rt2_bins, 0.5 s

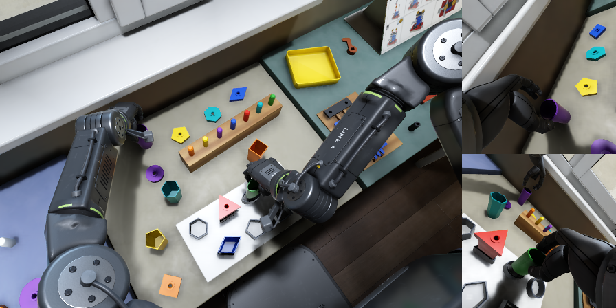R 404 -3 890, 0 0 -100, 100 2 0, 23, tips 13 22 104, 20 58 105, 5 58 105, -9 36 47, -18 35 43. L 697 166 870, 0 0 -100, -86 50 0, 52, tips 13 -7 104, 20 -71 105, 5 -71 105, -8 -34 55, -18 -33 50. Base. Camera 300 172 1535, 29 -24 -93, -54 -84 5

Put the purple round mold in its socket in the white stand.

0 128 128 127 128 128 128 229 128 128 128 128 128 128 128 128 128 128 128 128 128 128 128 128 128 128 127 129 128 92 128 128 128 128 128 128 128 128 128 128 128 128 128 128 128 128 128 128
